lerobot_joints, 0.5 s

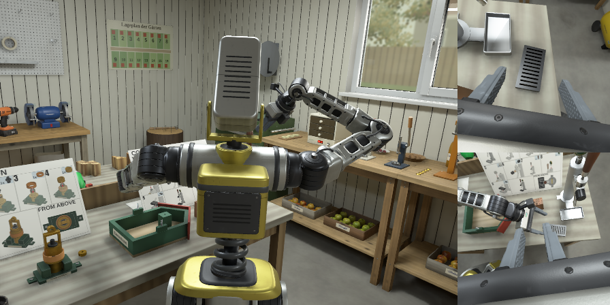R joints 113 56 -67 125 -73 78 30, 367 -106 425, 45 50 -74, 74 -67 0, 28. L joints 57 31 -73 110 -125 55 13, 449 -33 115, 33 -61 -72, -88 -48 0, 82. Torso joints 477. Base. Camera -903 16 672, 96 0 -26, 1 -100 4
{"right_j1.pos": 112.9, "right_j2.pos": 56.1, "right_j3.pos": -66.8, "right_j4.pos": 124.7, "right_j5.pos": -73.5, "right_j6.pos": 78.2, "right_j7.pos": 29.6, "right_grip.pos": 26, "left_j1.pos": 57.5, "left_j2.pos": 31.3, "left_j3.pos": -72.6, "left_j4.pos": 109.6, "left_j5.pos": -125.1, "left_j6.pos": 55.2, "left_j7.pos": 13.0, "left_grip.pos": 75, "t1.pos": 477.2, "forward.pos": 0.0, "left.pos": 0.0, "turn_left.pos": 0.0}

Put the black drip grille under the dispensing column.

{"right_j1.pos": 113.0, "right_j2.pos": 56.1, "right_j3.pos": -66.8, "right_j4.pos": 124.7, "right_j5.pos": -73.5, "right_j6.pos": 78.2, "right_j7.pos": 29.6, "right_grip.pos": 26, "left_j1.pos": 53.9, "left_j2.pos": 27.3, "left_j3.pos": -74.8, "left_j4.pos": 102.9, "left_j5.pos": -129.4, "left_j6.pos": 50.6, "left_j7.pos": 11.1, "left_grip.pos": 75, "t1.pos": 477.2, "forward.pos": -0.1, "left.pos": 0.0, "turn_left.pos": 0.0}
